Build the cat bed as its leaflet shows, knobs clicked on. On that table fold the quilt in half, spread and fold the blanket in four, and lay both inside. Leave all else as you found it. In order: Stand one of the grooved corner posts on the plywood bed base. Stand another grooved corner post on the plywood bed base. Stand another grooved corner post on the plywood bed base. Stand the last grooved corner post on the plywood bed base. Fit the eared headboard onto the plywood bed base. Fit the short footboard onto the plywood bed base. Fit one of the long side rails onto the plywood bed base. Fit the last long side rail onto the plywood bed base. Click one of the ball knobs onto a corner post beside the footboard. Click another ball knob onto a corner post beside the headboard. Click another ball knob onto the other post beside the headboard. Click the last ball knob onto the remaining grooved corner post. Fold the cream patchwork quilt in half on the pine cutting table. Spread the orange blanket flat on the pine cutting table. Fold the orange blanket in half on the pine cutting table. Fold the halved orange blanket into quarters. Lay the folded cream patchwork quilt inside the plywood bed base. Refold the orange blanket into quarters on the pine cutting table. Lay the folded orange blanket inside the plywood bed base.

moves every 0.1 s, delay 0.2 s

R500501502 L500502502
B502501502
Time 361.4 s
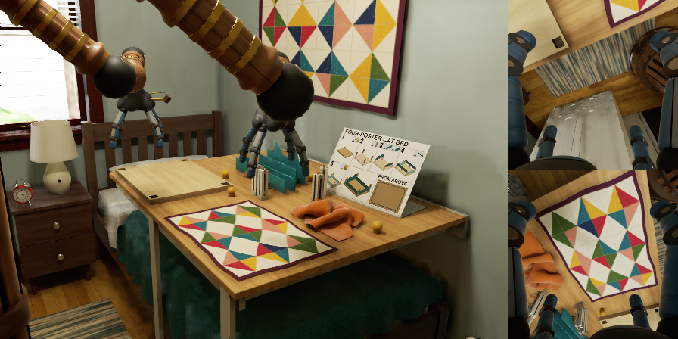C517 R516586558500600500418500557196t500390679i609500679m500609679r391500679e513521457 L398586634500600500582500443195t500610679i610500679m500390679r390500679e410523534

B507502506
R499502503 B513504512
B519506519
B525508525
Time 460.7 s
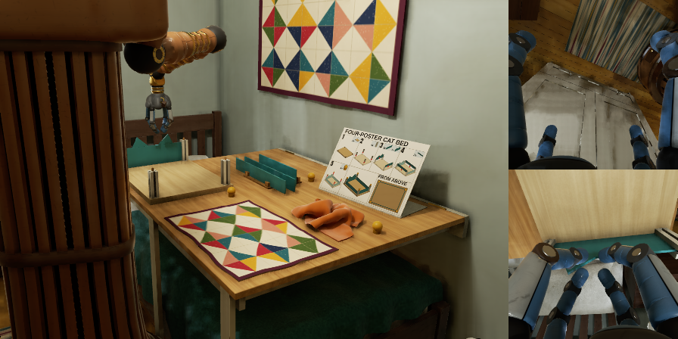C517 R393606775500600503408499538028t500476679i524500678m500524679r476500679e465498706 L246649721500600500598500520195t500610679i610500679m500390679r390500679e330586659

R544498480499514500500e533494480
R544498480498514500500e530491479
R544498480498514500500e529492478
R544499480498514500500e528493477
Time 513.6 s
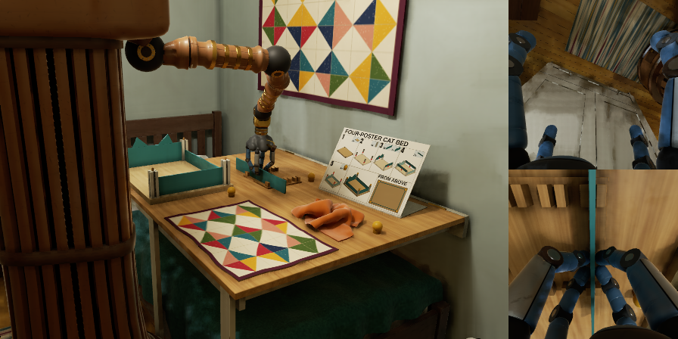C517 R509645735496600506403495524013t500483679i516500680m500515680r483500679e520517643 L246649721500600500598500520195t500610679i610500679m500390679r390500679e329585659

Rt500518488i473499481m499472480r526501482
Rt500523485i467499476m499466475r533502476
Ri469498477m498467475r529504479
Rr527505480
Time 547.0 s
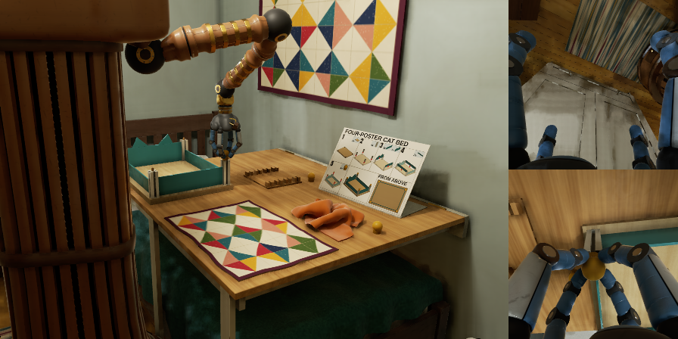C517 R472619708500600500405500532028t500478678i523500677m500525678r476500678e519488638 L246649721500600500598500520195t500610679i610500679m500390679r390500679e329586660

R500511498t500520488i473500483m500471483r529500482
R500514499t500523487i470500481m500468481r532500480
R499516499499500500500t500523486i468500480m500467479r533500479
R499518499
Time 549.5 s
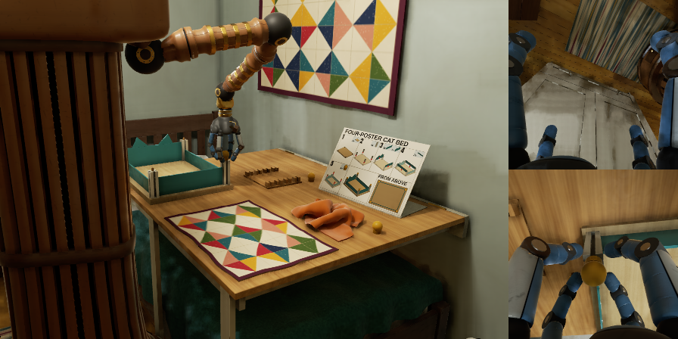C517 R472622708500600500405500532050t500466679i535500679m500536679r464500679e519490639 L246649721500600500598500520195t500610679i610500679m500390679r390500679e329586660

R499474501e496478497
R499470506e495478498
R501478522500498500500e494490510
R502490539500496500500e493504523
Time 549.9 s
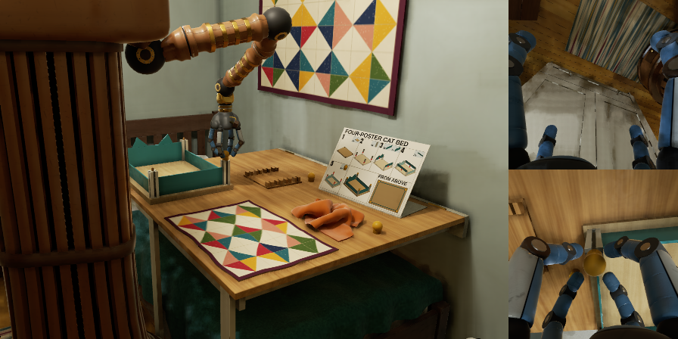C517 R472613709501600500405500532050t500466679i535500679m500535679r465500679e518482637 L246649721500600500598500520195t500610679i610500679m500390679r390500679e329586660

R502499548500495501500e492512530
R502504548500496500500e490515533
R498511545501497500500e488520536
R493519540501497500500e487524536
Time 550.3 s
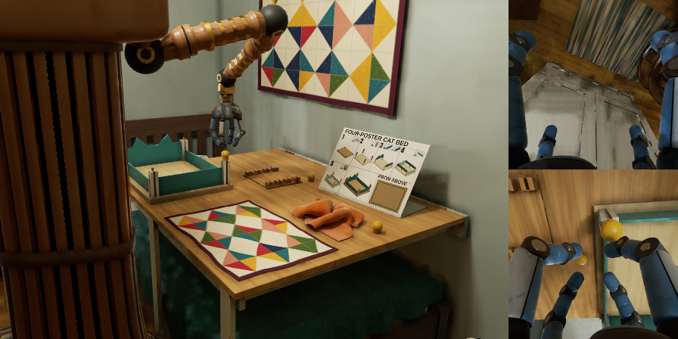C517 R474609727500600500403500526050t500466679i535500679m500535679r465500679e515487649 L246649721500600500598500520195t500610679i610500679m500390679r390500679e329586660

R491530532e487529534
R490538523e488531529
R493540512e491530521
R497537503e494524513
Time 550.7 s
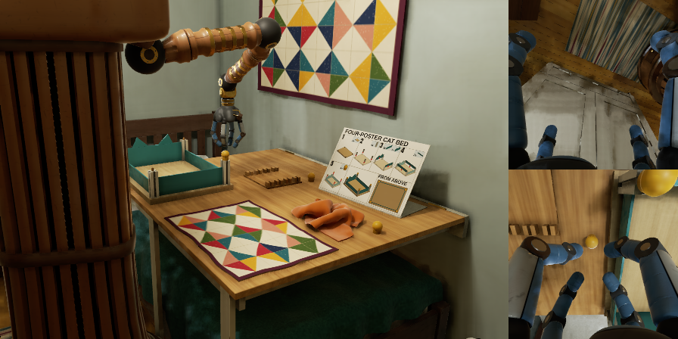C517 R471619744499600499403499523050t500466679i535500679m500535679r465500679e510499664 L246649721500600500598500520195t500610679i610500679m500390679r390500679e330586659

R500529499
R499520498
R499510498
R499503498
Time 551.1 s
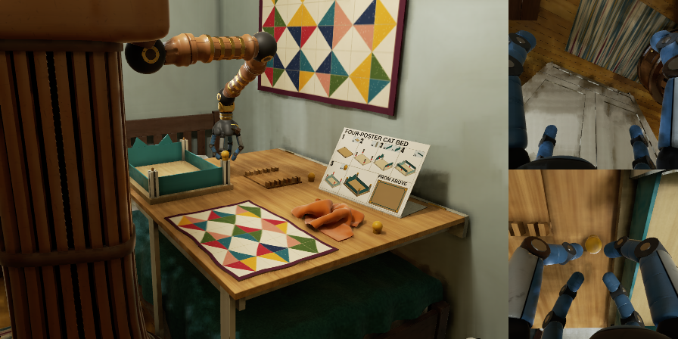C517 R471634747499600500403500523050t500466679i535500679m500535679r465500679e509508667 L246649721500600500598500520195t500610679i610500679m500390679r390500679e330586659

hold
hold
hold
hold
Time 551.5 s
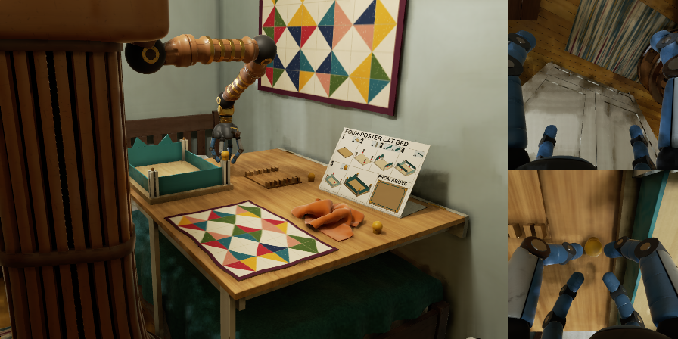C517 R470636746500600500403500523050t500466679i535500679m500535679r465500679e509508667 L246649721500600500598500520195t500610679i610500679m500390679r390500679e330586659

R499505499i498500500m500498500r502500500
R499510499t500504498i492500497m500493497r507500497
R499517498t500501499i498500499m500498499r502500499
R499521498t500505498i494500497m500494497r506500497
R499523498t500507498i490500496m500490496r510500496e495514507
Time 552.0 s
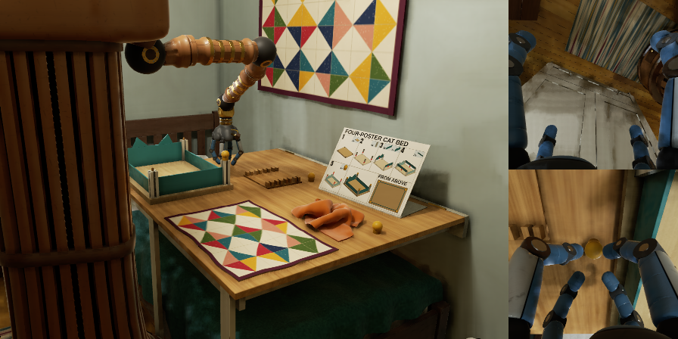C517 R471639746500600500403500523044t500468678i531500678m500532677r469500677e508510667 L246649721500600500598500520195t500610679i610500679m500390679r390500679e330586659

R500522499500500499500t500509496i486500494m500487494r514500494e494512508
R499517498t500496502i506500503m500505503r494500503e495510506
R499512498t500493504
Ri513501507m500513507r487500507
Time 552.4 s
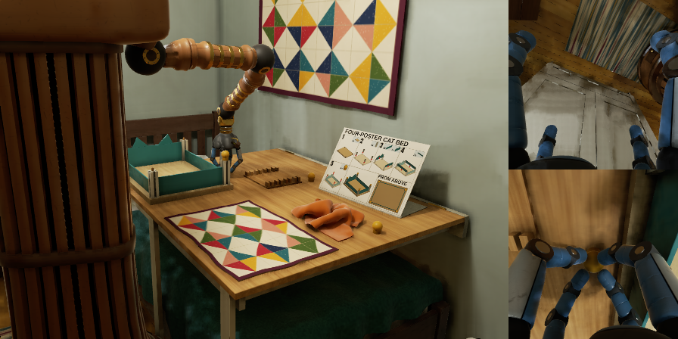C517 R470649746500600500403500523028t500474675i521499673m500522673r479500673e507517670 L246649721500600500598500520195t500610679i610500679m500390679r390500679e330586660

Ri506500502m500506502r495500502
R500499500i501500500m500501500
hold
Rt500504500i496500500m500497500r504500500
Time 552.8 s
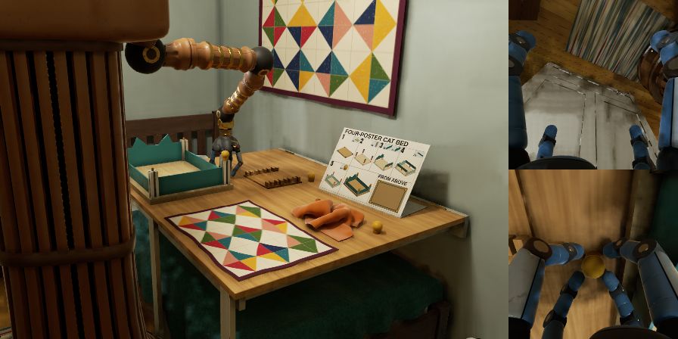C517 R471651746500600500403500523047t500467679i533500679m500534679r467500679e506519670 L246649721500600500598500520195t500610679i610500679m500390679r390500679e330586659

Rt500506500i495500500m500495500r505500500
Rt500506500i495500500r505500500
Rt500506500i495500500m500495500r506500500
Rt500506500i495500500m500495500r505500500
Rt500506500i495500500m500495500r506500500
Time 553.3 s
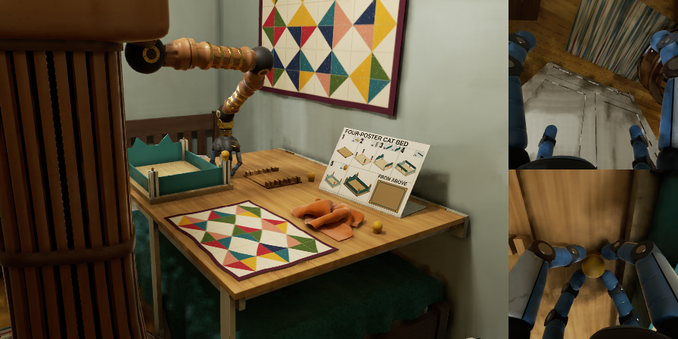C517 R470651746500600500403500523036t500473679i529500679m500529679r471500679e506519670 L246649721500600500598500520195t500610679i610500679m500390679r390500679e330586659

Rt500500499i497500499m500500499r501500499
Rt500510494i486500493m500486493r515500493
Rt500520488i474500484m500473484r527500483
Rt500526484i466500477m500464477r536500476
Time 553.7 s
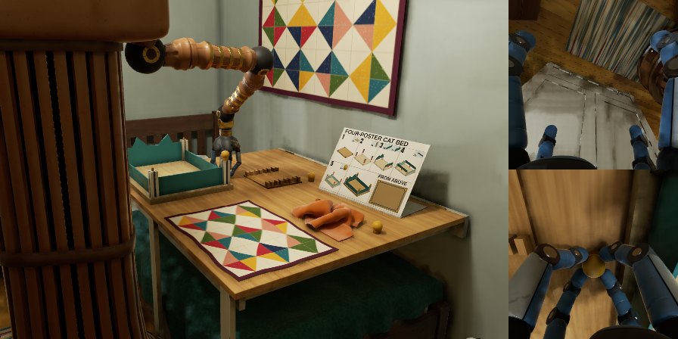C517 R470651746500600500403500523032t500476679i525500679m500527679r474500679e506519670 L246649721500600500598500520195t500610679i610500679m500390679r390500679e330586659

Rt500525485r535500477
Ri467500479
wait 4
R499499499
hold
hold
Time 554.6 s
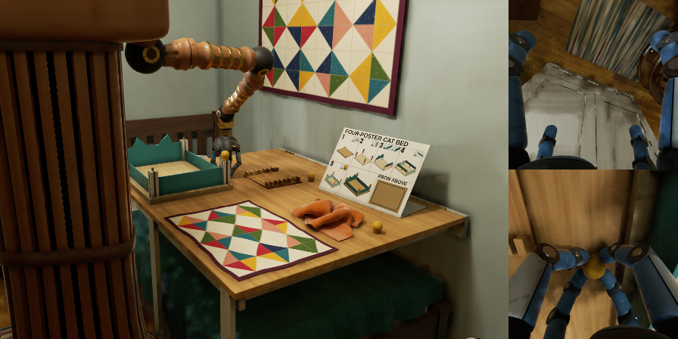C517 R470651746500600500403500523029t500478678i524500678m500526678r476500678e506519670 L246649721500600500598500520195t500610679i610500679m500390679r390500679e330586659

hold
R499493499
R499485499
R500475498
R500467499e503477497 Le499499502
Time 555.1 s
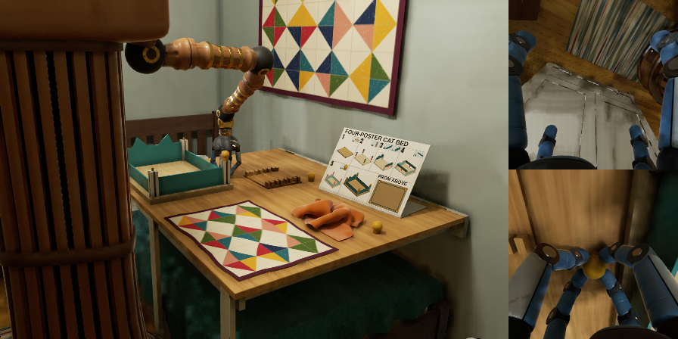C517 R470648746500600500403500523029t500478678i524500678m500526678r476500678e507516669 L246649721500600500598500520195t500610679i610500679m500390679r390500679e330586659

R498460501e501471498
R496456502e500471498
R491458510e495477505
R485463518e490483512
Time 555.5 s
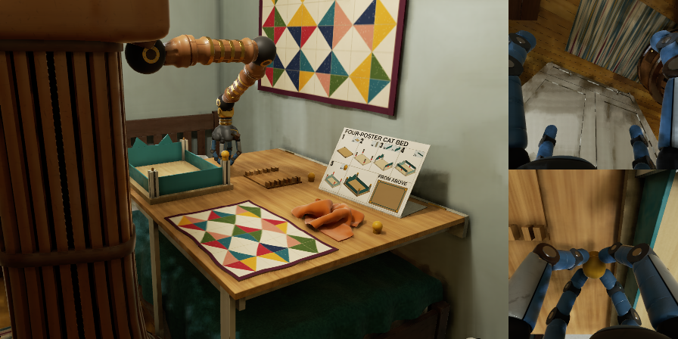C517 R470633746501600500403500523029t500478678i524500678m500526678r476500678e508504667 L246649721500600500598500520195t500610679i610500679m500390679r390500679e329587659

R479470526e484490520
R475475530e479493526
R474478531e477497528
R473478531e476497527
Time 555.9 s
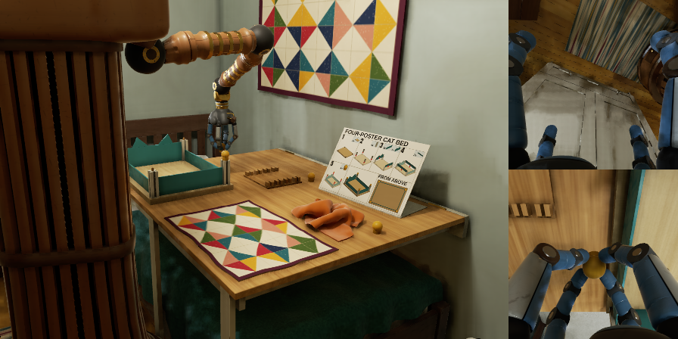C517 R463617756500600500403500523029t500478678i524500678m500526678r476500678e503498674 L246649721500600500598500520195t500610679i610500679m500390679r390500679e329586659

R472481530e474500528
R470484531e472501528
R467490530e470506529
R464495528e467509530
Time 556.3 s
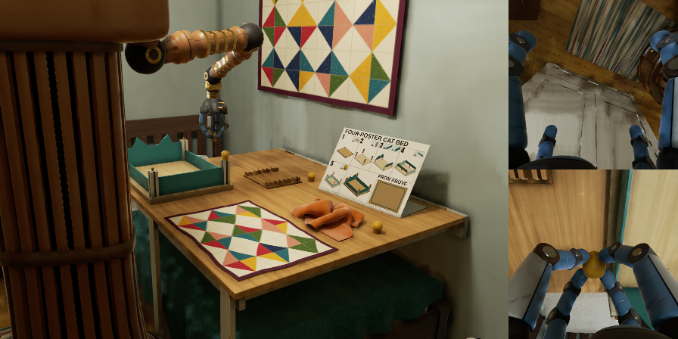C517 R452609771500600500403500523029t500478678i524500678m500526678r476500678e492498686 L246649721500600500598500520195t500610679i610500679m500390679r390500679e330586659

R462498528e465508528
R463498527e463509528
R463498527e462510526
R463499527t500523486i467499479m499465478r534501478e459513526
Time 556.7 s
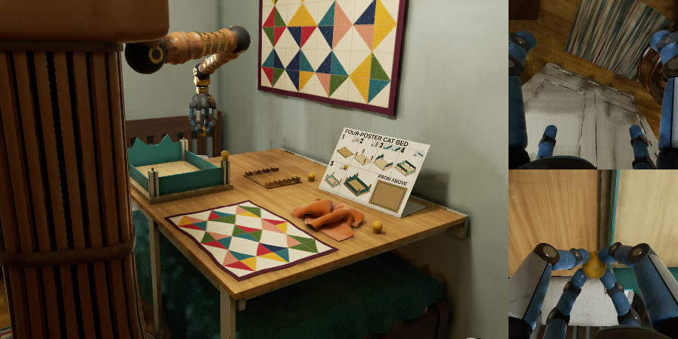C517 R436606785500600499403500523029t500478678i524500678m500526678r476500678e478501698 L246649721500600500598500520195t500610679i610500679m500390679r390500679e330586659

R463500527e457514524
R464501526e455514523
R470508521e459514518
R478516514501501500500
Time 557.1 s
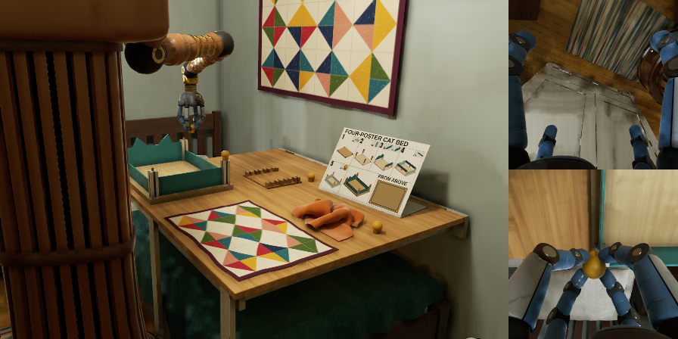C517 R420606798500600499403500523029t500478678i524500678m500526678r476500678e461506708 L246649721500600500598500520195t500610679i610500679m500390679r390500679e330586659

R489518507
R497515501
R500509498
hold
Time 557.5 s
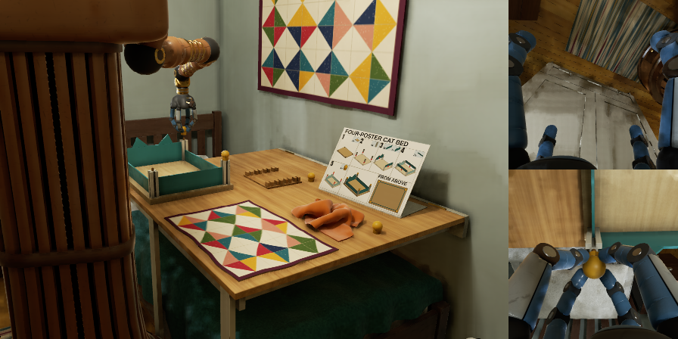C517 R413613804500600499403500524029t500478678i524500678m500526678r476500678e453513712 L246649721500600500598500520195t500610679i610500679m500390679r390500679e330587659

hold
hold
hold
R499501498
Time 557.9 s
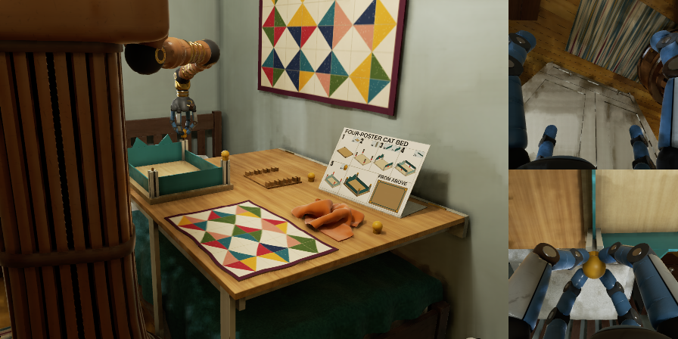C517 R413614804500600500403500524029t500478678i524500678m500526678r476500678e453513712 L246649721500600500598500520195t500610679i610500679m500390679r390500679e330587659

R499502498
R499503498
R499503498
R499504498
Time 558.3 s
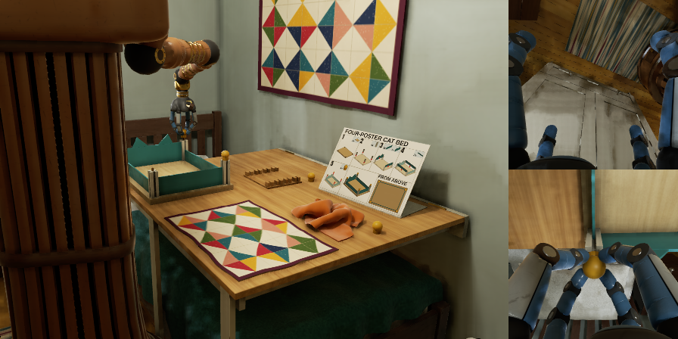C517 R413615804500600500403500524029t500478678i524500678m500526678r476500678e453514712 L246649721500600500598500520195t500610679i610500679m500390679r390500679e330587659

R499504499
R499504499
hold
R500501498
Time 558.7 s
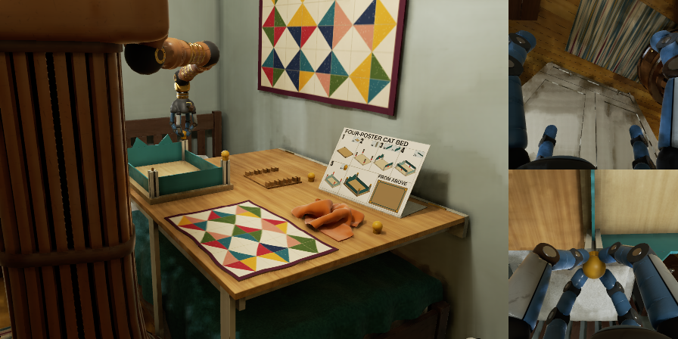C517 R413617804500600500403500524029t500478678i524500678m500526678r476500678e452515712 L246649721500600500598500520195t500610679i610500679m500390679r390500679e330587659

hold
hold
hold
R499501499
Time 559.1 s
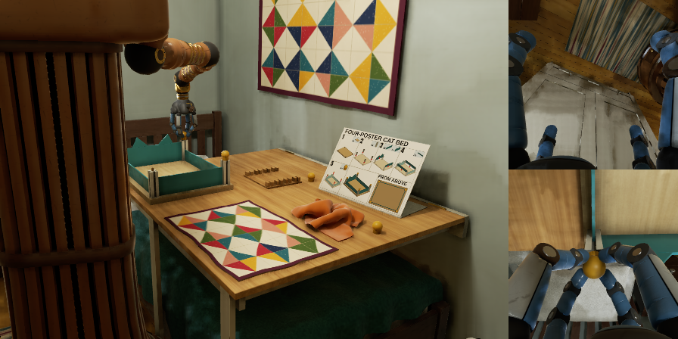C517 R413617804500600500403500524029t500478678i524500678m500526678r476500678e452515712 L246649721500600500598500520195t500610679i610500679m500390679r390500679e330587659

Rr535502477
R499502498
R499503498
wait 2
R499504498
hold
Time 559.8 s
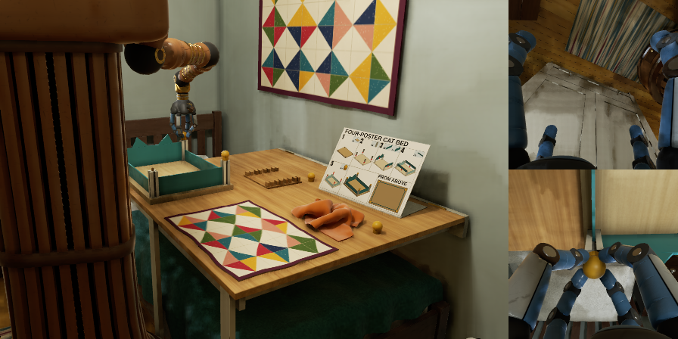C517 R413618804500600500403500524028t500478678i524500678m500526678r476500678e452516712 L246649721500600500598500520195t500610679i610500679m500390679r390500679e330587659

R499505498
R499506498
R499506498
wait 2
R499507498
R499508498
R499509498
R499510498
Rt500524486m500466479r534500478
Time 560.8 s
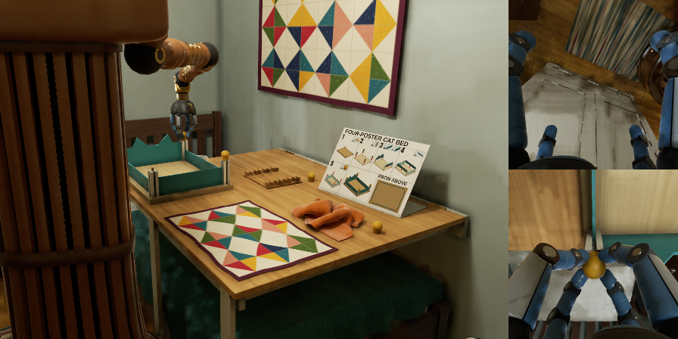C517 R413618804500600500403500524028t500478678i524500678m500526678r476500678e452516712 L246649721500600500598500520195t500610679i610500679m500390679r390500679e330587659

hold
hold
R499510497
R499511497
R499512498
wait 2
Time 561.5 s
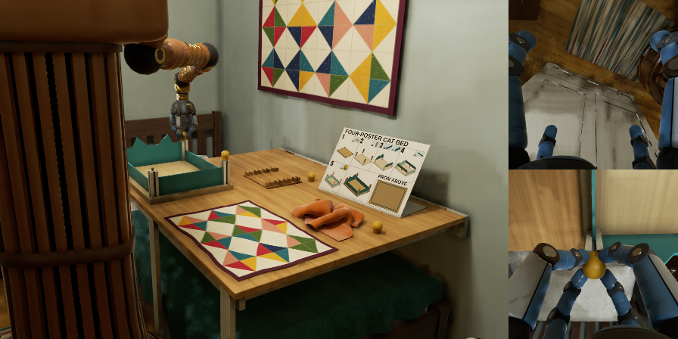C517 R413618804500600500403500524028t500478678i524500678m501526678r476500678e452517712 L246649721500600500598500520195t500610679i610500679m500390679r390500679e330587659

R499514498
hold
R500515497
R500516497
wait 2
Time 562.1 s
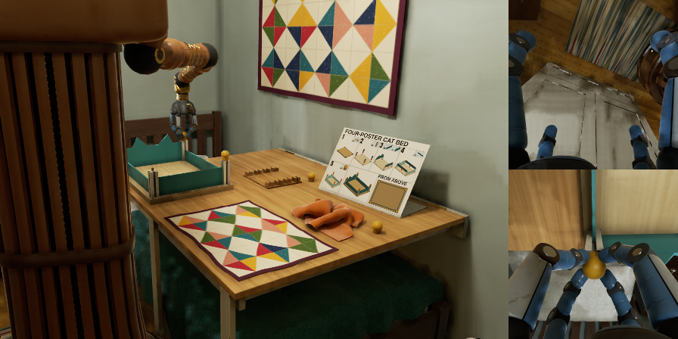C517 R413618804500600500403500524028t500478678i524500677m501526677r476500678e451517712 L246649721500600500598500520195t500610679i610500679m500390679r390500679e330587660

R499512498
R499508498e495501501
R500505498e497499500
R500501497e498500501
R500498497e498500501
R499496497e497498501
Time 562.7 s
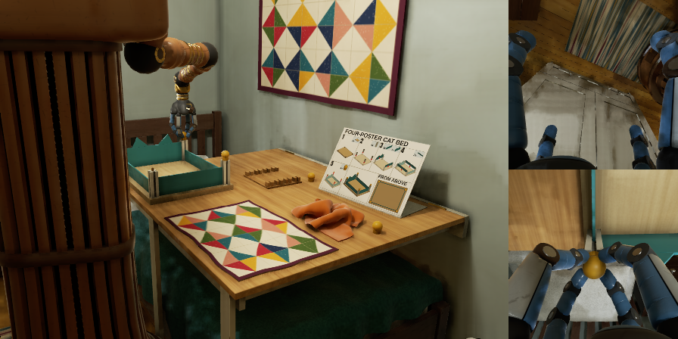C517 R413618804500600500403500524028t500478678i524500678m501526678r476500678e452516712 L246649721500600500598500520195t500610679i610500679m500390679r390500679e330586659

R499496497e496497501
R499497498
hold
hold
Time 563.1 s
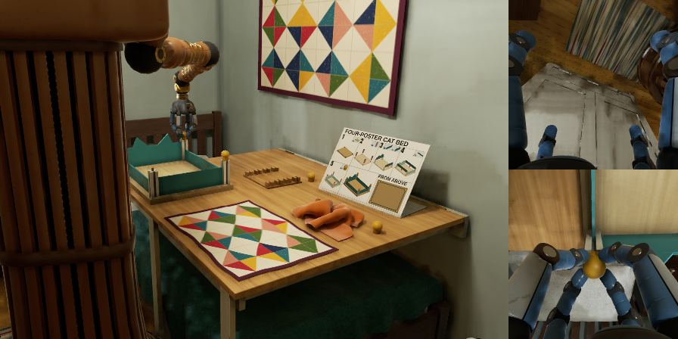C517 R413617804500600500403500524028t500478678i524500678m501526678r476500678e452514712 L246649721500600500598500520195t500610679i610500679m500390679r390500679e330586659

hold
R499500498
R499502498
R500503498
R499503499
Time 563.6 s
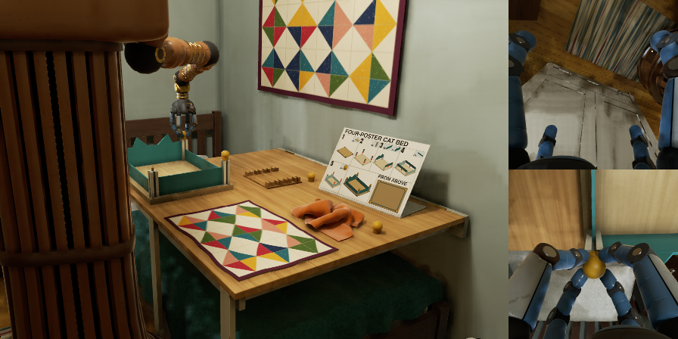C517 R413617804500600500403500524028t500478678i524500678m501526678r476500678e452515712 L246649721500600500598500520195t500610679i610500679m500390679r390500679e330586659

R499502499
hold
hold
R500501498t500513494i482500491m500482491r518500491
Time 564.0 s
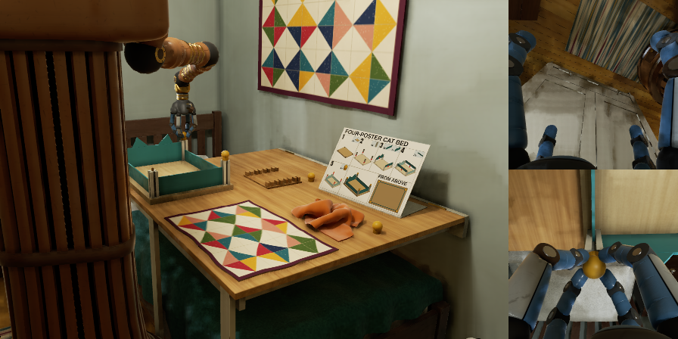C517 R413618804500600500403500524028t500478678i524500678m501526678r476500678e452515712 L246649721500600500598500520195t500610679i610500679m500390679r390500679e330586659

R500500498t500499500i499500500m500499500r501500500
Ri501500500m500501500r499500500
R499500498t500499499i501500499m500501499r499500499
Rt500499499i501500499m500501499r499500499
Rt500498500i502500500m500502500r498500500
Rt500490500i509500500m500509500r491500500
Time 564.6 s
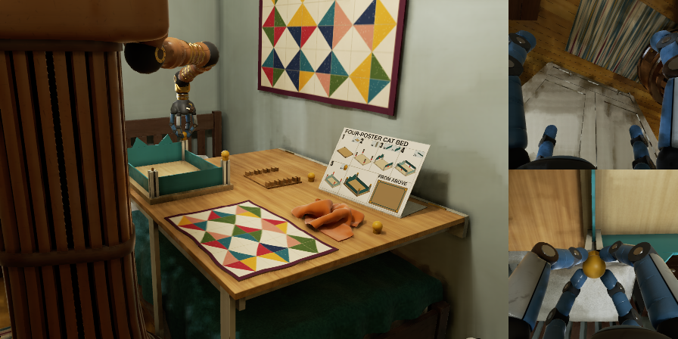C517 R413618804500600500403500524034t500475678i527500678m501529678r473500678e452515712 L246649721500600500598500520195t500610679i610500679m500390679r390500679e330586659

hold
Ri506500500m500505500r494500500
Ri502500501m499500501
R499499498
